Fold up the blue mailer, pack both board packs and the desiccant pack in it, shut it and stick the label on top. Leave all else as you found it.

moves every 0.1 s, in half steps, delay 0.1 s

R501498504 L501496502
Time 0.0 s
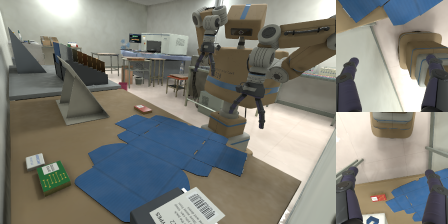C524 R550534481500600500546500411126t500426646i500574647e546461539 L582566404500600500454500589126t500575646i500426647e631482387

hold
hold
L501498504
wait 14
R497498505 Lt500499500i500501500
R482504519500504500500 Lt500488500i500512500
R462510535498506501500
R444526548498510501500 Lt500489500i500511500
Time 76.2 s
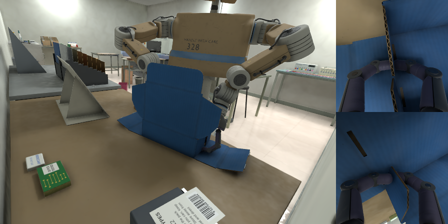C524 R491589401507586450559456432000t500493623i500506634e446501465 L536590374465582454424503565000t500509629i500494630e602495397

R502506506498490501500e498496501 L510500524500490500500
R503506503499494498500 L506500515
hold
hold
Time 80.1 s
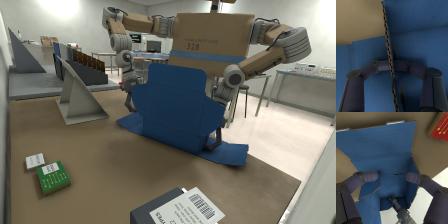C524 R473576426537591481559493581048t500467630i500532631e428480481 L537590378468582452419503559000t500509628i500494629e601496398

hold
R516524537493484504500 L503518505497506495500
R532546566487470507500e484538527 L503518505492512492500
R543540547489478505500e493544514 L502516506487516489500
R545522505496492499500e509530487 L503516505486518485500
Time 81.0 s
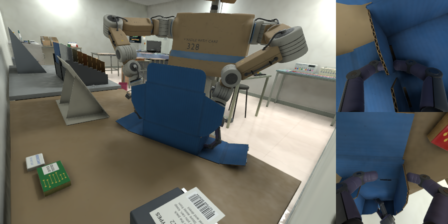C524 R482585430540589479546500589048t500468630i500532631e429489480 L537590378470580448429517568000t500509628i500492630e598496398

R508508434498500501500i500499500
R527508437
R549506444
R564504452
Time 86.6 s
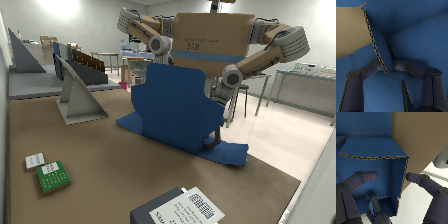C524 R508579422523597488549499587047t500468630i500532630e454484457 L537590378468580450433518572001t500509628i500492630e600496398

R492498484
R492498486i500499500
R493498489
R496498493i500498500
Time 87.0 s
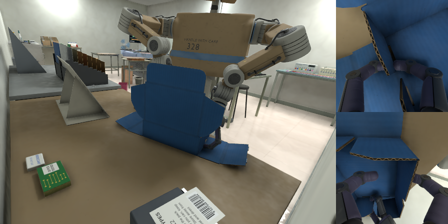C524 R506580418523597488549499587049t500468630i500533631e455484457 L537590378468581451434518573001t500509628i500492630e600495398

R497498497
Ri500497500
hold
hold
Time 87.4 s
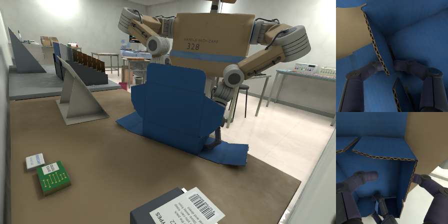C524 R506580417523597488549499587049t500468630i500533631e455484457 L537590378468581451434518573001t500509628i500492630e600495398

Ri500497500
Ri500497500
R500498500
R499498496
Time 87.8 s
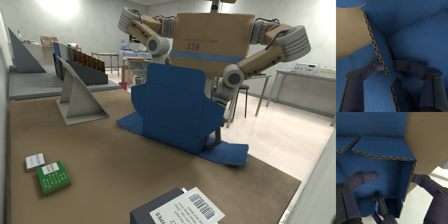C524 R506580417523597488549499587048t500468630i500532631e455484457 L537590378468581451434518573001t500509628i500492630e600495398

L505520505498504494500
L505518505497504490500
L505518505497504490500
R500498500i500497499
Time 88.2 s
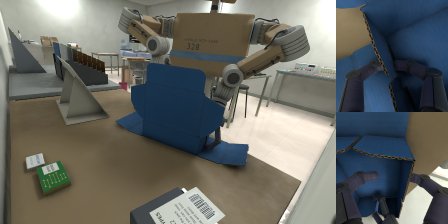C524 R505580417523597488549499587047t500468630i500532631e455484457 L537590378469581451435520573001t500509628i500492630e599495398

L505518505
hold
hold
hold
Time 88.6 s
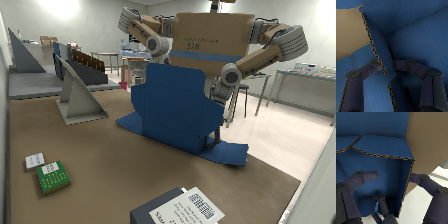C524 R505580417523597488549499587047t500468630i500531631e455484457 L537590378470581450435520573001t500509628i500492630e598495398

L505518505496502493500
L505520505
Ri500498500 L505520505495504495500
L505520505493504496500
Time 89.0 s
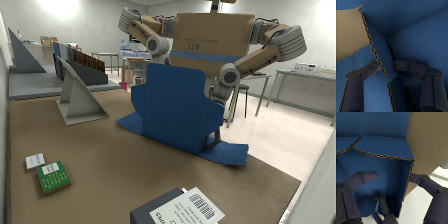C524 R505580417523597488549499587047t500468630i500531630e455484457 L537590378471581449435522572001t500509628i500492630e597495399

R503500503 L505520505491504496500
R504498509 L505520505493504498500
R507498513
R508496516i500500499
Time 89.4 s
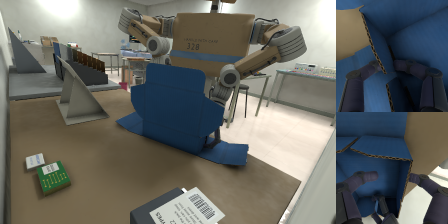C524 R506580418523597488549499587046t500468630i500530631e455484457 L537590378470579447435523572001t500509628i500492630e597496399

R509490520i500501500
R509478520500502500500i500502500
R502456514499504498500
R485442506501508496500
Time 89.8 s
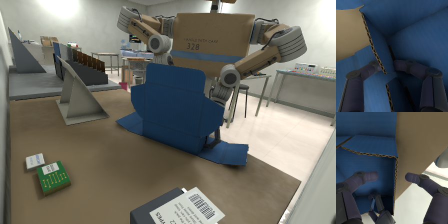C524 R507577421523597488550499587046t500468630i500531630e453483458 L537590378470579447435523572001t500509628i500492630e598496399

R446458514503514495500
R410482528504520493500
R389496535506524490500e414494574
R387500536508528492500
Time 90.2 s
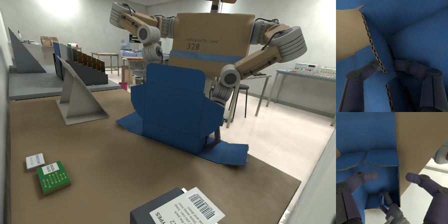C524 R494570425526596487560495580047t500468630i500532630e442478465 L537590378470579447435523572001t500509628i500492630e597496399

R393506532518536497500
R399514526527542501500
R407524522533546502500
R416534520533548502500
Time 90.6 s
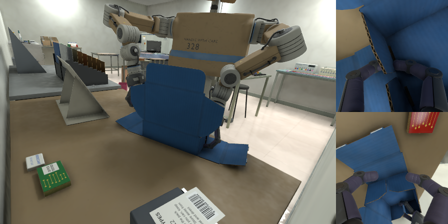C524 R471572430525597493579484560047t500468630i500532630e431478477 L537590378470579447435523572001t500509628i500492630e598496399

R438546514532548502500
R462554506526542504500
R485554500515530502500
R498548499504520501500
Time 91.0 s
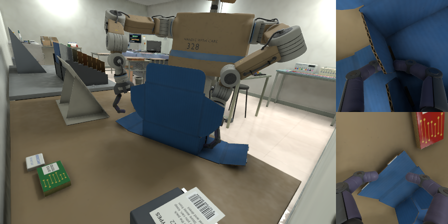C524 R459582433524597506593475527047t500468630i500532630e433484475 L537590378470579447435523572001t500509628i500492630e598496399

R502528499501510502500
R502508499
hold
hold
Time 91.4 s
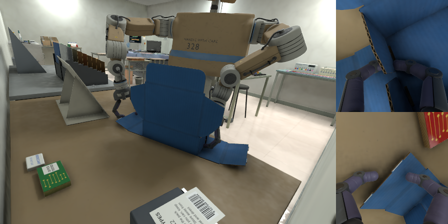C524 R459588433524597506595476520047t500468630i500532630e434489473 L537590378470579447435523572001t500509628i500492630e598496399

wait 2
R509502496
R520506489
R529506484
R533498485495498497500
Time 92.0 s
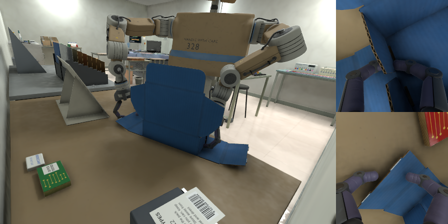C524 R461589431524597505595476520047t500468630i500532630e435490472 L537590378470579447435523572001t500509628i500492630e598496399

R531480492477494481500
R527462501459488469500e434492587
R526450512456482474500
R531448517465476486500
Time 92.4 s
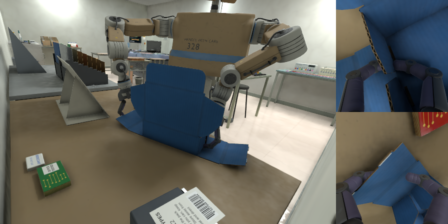C524 R467586429535593492590469529047t500468630i500532630e430490479 L537590378470579447435523572001t500509628i500492630e597496399

R537466515470472497500
R540486512474470505500
R540484510477466508500
R536472505480460509500
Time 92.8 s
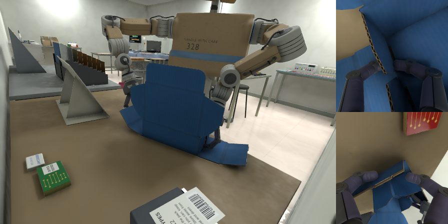C524 R474579432542589479581474553048t500467630i500532630e424488489 L537590378470579447435523572001t500509628i500492630e598496399

R534464497479452514500
R533464491477448516500t500501499
R534470487480446518500
R535474483481444522500
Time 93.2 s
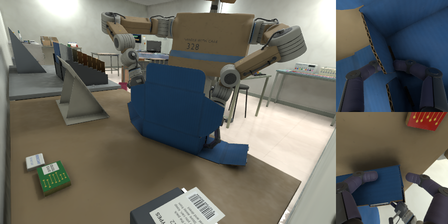C524 R481572432541589478561492579048t500467630i500532630e424484487 L537590378470579447435523572001t500509628i500492630e598496399

R538480480480444528500e537468445
R538486478481444532500e547462436
R537492474481444538500
R533498469480444542500
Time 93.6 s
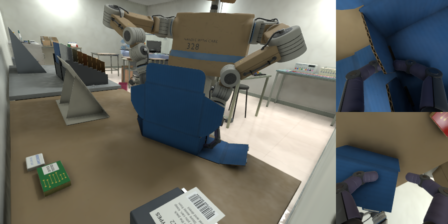C524 R488569428532593480522513597047t500468629i500532630e432477476 L537590378470579447435523572001t500509628i500492630e598496399

R529504470478444543500
R523508471474444544500t500500501
R516514473467446542500
R510518475463448539500t500498502
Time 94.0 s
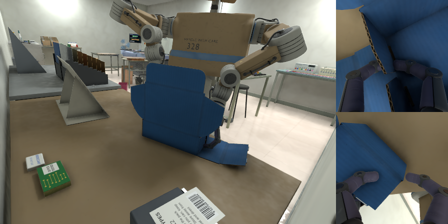C524 R493570421512596473476529593046t500469629i500532630e446473463 L537590378470579447435523572001t500509628i500492630e597496399

R504518476460452535500
R502518475456452536500t500496503
R500518477460458537500e507550494
R497516482466466538500e500564500
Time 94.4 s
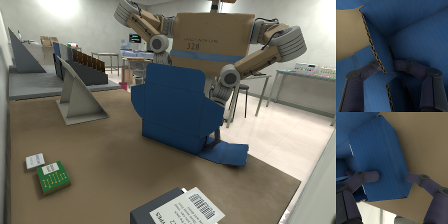C524 R494573415502586448436541565046t500469629i500532630e451476459 L537590378470579447435523572001t500509628i500492630e597496399

R499510490479480524500e499546502
R499506498492494510500e498524501
Rt500500501
hold
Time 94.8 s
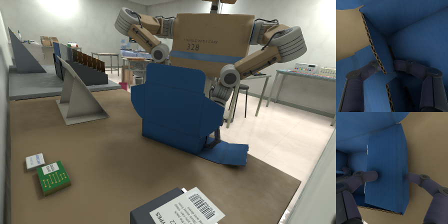C524 R494575412498576435420537546048t500467631i500532630e451485459 L537590378470579447435523572001t500509628i500492630e598496398

R498502501501500502500t500500501i500495500
R499508496505496513500
R497514490513494526500t500500499
R497518488516496531500i500495500
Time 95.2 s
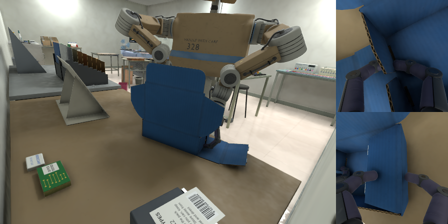C524 R494575412496577436417533546045t500467631i500529630e453485458 L537590378470579447435523572001t500509628i500492630e598496399

R494520491516500531500t500504499i500496499
R492522494515500527500i500495499
R491524496512502522500t500505499i500495499
R491522496508502516500t500505499i500493499
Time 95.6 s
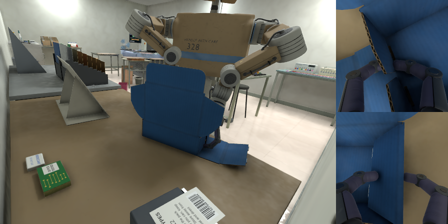C524 R492580410480581444412510546040t500469630i500526630e466486452 L537590378470579447435523572001t500509628i500492630e597496399

R491520496505500511500t500505499i500493498
R490518494503500505500t500505499i500493498
R490516494t500505499i500493498
R491508496t500505499i500493498
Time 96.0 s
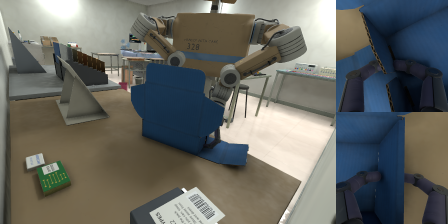C524 R490584409473581448411501546030t500474629i500521628e471489451 L537590378470579447435523572001t500509628i500492630e597496399

R491500496t500505499i500492498
R493496496t500506499i500492498
R493494496t500507499i500492498
R491492496t500508499i500491498
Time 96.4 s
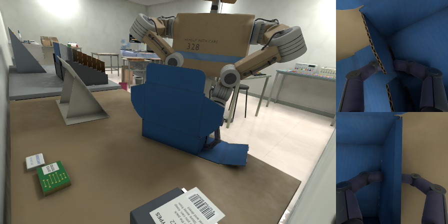C524 R488585408473581448411500546022t500477628i500516627e469490451 L537590378470579447435523572001t500509628i500492630e597496399

R490492494t500509498i500490497
R493494496501500504500t500510496i500488495
R495494497t500511495i500487494
Rt500512495i500486493
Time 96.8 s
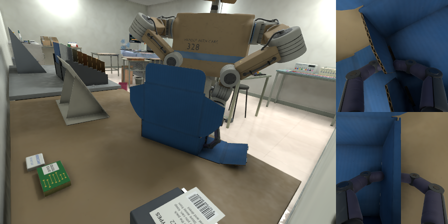C524 R488585408473581448411500546020t500478630i500515629e469489452 L537590378470579447434523572001t500509628i500492630e597496399

R496494501501502502500t500512494i500485492
Rt500513494i500484492
R496496499t500513493i500484491
Rt500514493i500483490
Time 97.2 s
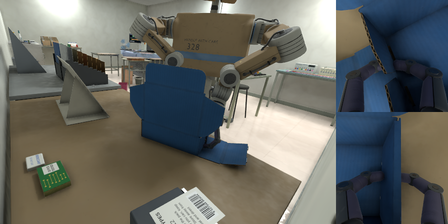C524 R487584408472581449412499547019t500479631i500514630e469489451 L537590378470579447434523572001t500509628i500492630e597496399

hold
R498496499t500515492i500482489
Ri500481488
Rt500515492i500479487
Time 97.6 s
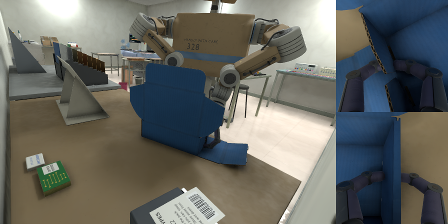C524 R487585408472581449412499547017t500481630i500514630e469489451 L537590378470579447434523572001t500509628i500492630e597496399

hold
hold
hold
Rt500509496i500481489
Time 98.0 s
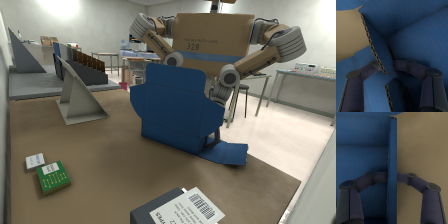C524 R486585408471581449412498547005t500488628i500510628e469489451 L537590378470579447434523572001t500509628i500492630e597496399

hold
R505492497
R505490497
Ri500481487
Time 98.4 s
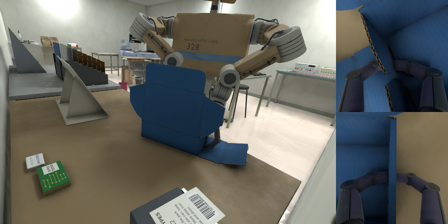C524 R486585408471581449412498547004t500488629i500509629e469489451 L537590378470579447434523572001t500509628i500492630e597496399

R505492497
L507520504
R505492497
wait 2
R503506497497498503500t500508495i500482488
R502518499494496508500t500506496i500484490e502530501
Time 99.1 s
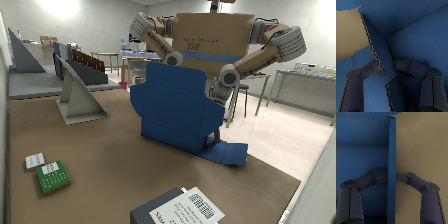C524 R486584408471581449412498547004t500488629i500509629e469489451 L537590378470579447434523572001t500509628i500492630e598496398

R502524501t500505497i500485491e499536504
R502532501501498502500t500505498i500487493e499532504
R502532501t500506497i500488495e497528505 L507520504497504495500
R504526501t500505497i500489495e495526505
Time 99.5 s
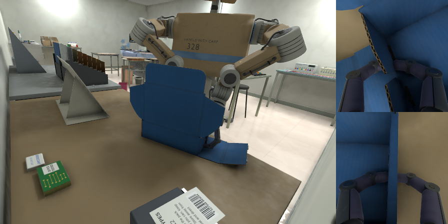C524 R486588408469579446411496545005t500488628i500509628e470494452 L537590378470579447434523572001t500509628i500492630e597496399

R502526501e498528507
R502526501i500489495e500528506
R502526501t500504498
hold
